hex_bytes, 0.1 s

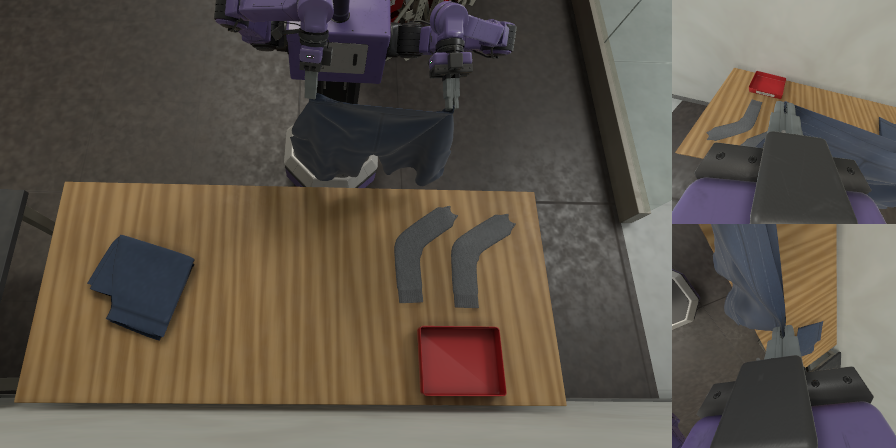R -29 938 676, -5 87 -50, -10 -50 -86, 5. L 324 927 640, 6 38 -92, -100 0 -7, 3. Base. Camera 2274, 3 94 33, 100 -4 0

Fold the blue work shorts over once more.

800800800800800800F4D800800800800800800FFF800800800
